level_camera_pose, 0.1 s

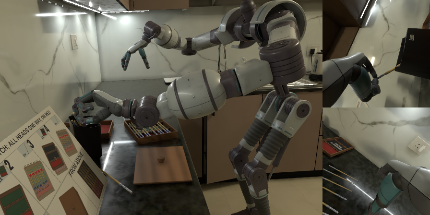R -164 218 1690, 0 100 0, -98 0 -18, 119, tips 21 -14 152, 30 130 154, 6 130 154. L -303 268 863, -87 33 -36, 48 66 -57, 0, tips 25 -47 133, 27 -69 135, 9 -55 84. Base. Camera 1284, -1 28 96, 100 4 0
R459555672500600500402500482119t500500500i500500500m500500500 L424567466413533464548566443000t500500500i500500500m500500500 B500500500

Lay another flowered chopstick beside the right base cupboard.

L426562461417536459555565447000t500499499i500502499m500500501
